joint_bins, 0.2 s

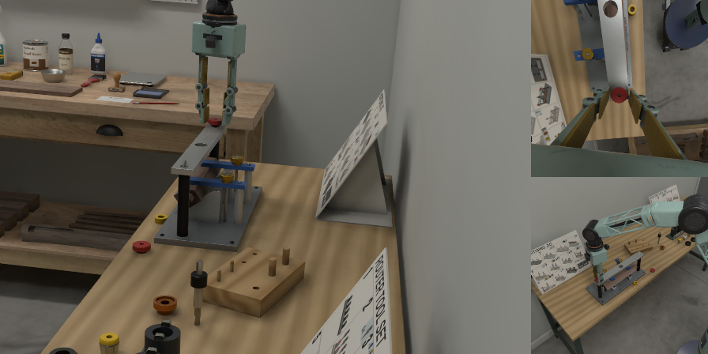R joints -7 32 84 0 64 134, 851 106 1061, 0 0 -100, -80 60 0, 49. Torso joints 13. Camera 386 -1909 1558, 28 91 -30, 96 -27 6

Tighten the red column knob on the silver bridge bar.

128 128 128 128 128 66 71 128
